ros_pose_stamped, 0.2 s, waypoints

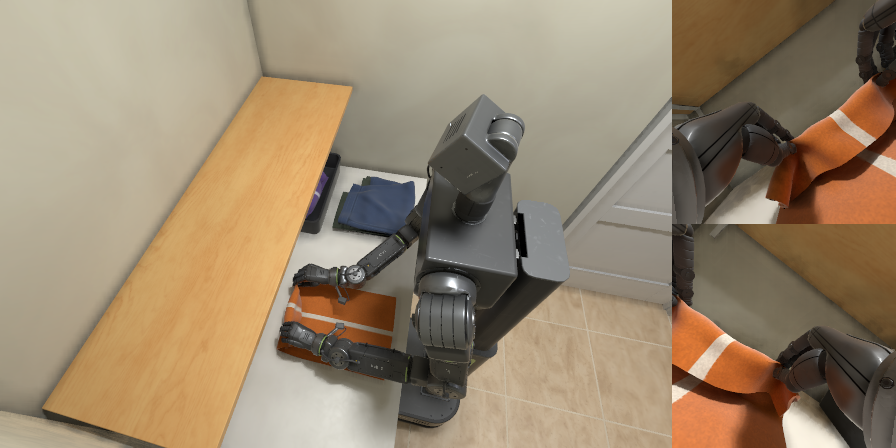R 477 7 68, 73 17 -66, 67 4 74, 0, tips 15 36 102, 18 50 106, 6 48 106, -11 40 102, -23 42 92. L 466 162 67, 72 -18 -67, -67 5 -74, 0, tips 16 -36 103, 19 -50 108, 1 -44 106, -10 -38 102, -23 -40 91. Base. Camera 197 485 1134, 16 -57 -81, -97 -24 -3
right_pose: {position: {x: 0.4774, y: 0.0072, z: 0.0683}, orientation: {x: 0.606, y: 0.682, z: 0.335, w: 0.236}}
right_gripper: {position: 0.0003}
right_thumb: {thumb_x: 0.0146, thumb_y: 0.0364, thumb_z: 0.1023}
right_index: {index_x: 0.0183, index_y: 0.0502, index_z: 0.1064}
right_middle: {middle_x: 0.0062, middle_y: 0.0484, middle_z: 0.1065}
right_ring: {ring_x: -0.0107, ring_y: 0.0397, ring_z: 0.1017}
right_little: {little_x: -0.0227, little_y: 0.0416, little_z: 0.0916}
left_pose: {position: {x: 0.4659, y: 0.1617, z: 0.0674}, orientation: {x: -0.604, y: 0.685, z: -0.334, w: 0.233}}
left_gripper: {position: 0.0000}
left_thumb: {thumb_x: 0.0162, thumb_y: -0.0363, thumb_z: 0.1031}
left_index: {index_x: 0.0189, index_y: -0.0500, index_z: 0.1075}
left_middle: {middle_x: 0.0007, middle_y: -0.0444, middle_z: 0.1062}
left_ring: {ring_x: -0.0101, ring_y: -0.0385, ring_z: 0.1023}
left_little: {little_x: -0.0234, little_y: -0.0397, little_z: 0.0912}
base: {forward: 0.0000, left: 0.0000, turn_left: 0.000}

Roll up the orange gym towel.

right_pose: {position: {x: 0.4985, y: 0.0067, z: 0.0686}, orientation: {x: 0.606, y: 0.682, z: 0.335, w: 0.235}}
right_gripper: {position: 0.0000}
right_thumb: {thumb_x: 0.0193, thumb_y: 0.0699, thumb_z: 0.0789}
right_index: {index_x: 0.0155, index_y: 0.0233, index_z: 0.0926}
right_middle: {middle_x: 0.0043, middle_y: 0.0336, middle_z: 0.0987}
right_ring: {ring_x: -0.0106, ring_y: 0.0396, ring_z: 0.1016}
right_little: {little_x: -0.0226, little_y: 0.0416, little_z: 0.0916}
left_pose: {position: {x: 0.4862, y: 0.1617, z: 0.0677}, orientation: {x: -0.604, y: 0.685, z: -0.334, w: 0.234}}
left_thumb: {thumb_x: 0.0195, thumb_y: -0.0723, thumb_z: 0.0784}
left_index: {index_x: 0.0149, index_y: -0.0176, index_z: 0.0912}
left_middle: {middle_x: 0.0049, middle_y: -0.0304, middle_z: 0.0984}
left_ring: {ring_x: -0.0101, ring_y: -0.0390, ring_z: 0.1025}
left_little: {little_x: -0.0233, little_y: -0.0397, little_z: 0.0912}
base: {forward: 0.0002, left: 0.0000, turn_left: 0.000}
